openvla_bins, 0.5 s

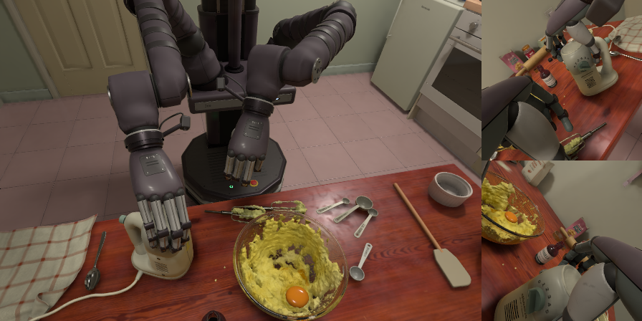R -136 123 515, -8 89 45, 55 42 -73, 87, tips 15 -10 139, 21 89 140, 4 94 141, -12 89 136, -27 88 121. L -17 34 620, -17 73 67, 20 -64 75, 63, tips 21 43 127, 20 -44 137, 4 -28 87, -12 -47 134, -21 -30 56. Camera 586, 3 -71 -70

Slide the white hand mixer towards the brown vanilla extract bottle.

128 128 128 128 128 128 156 128 131 128 128 123 128 128 128 128 128 129 128 128 126 128 157 102 138 128 128 128 141 128 128 128 128 128 128 128 128 128 128 128 128 128 128 128
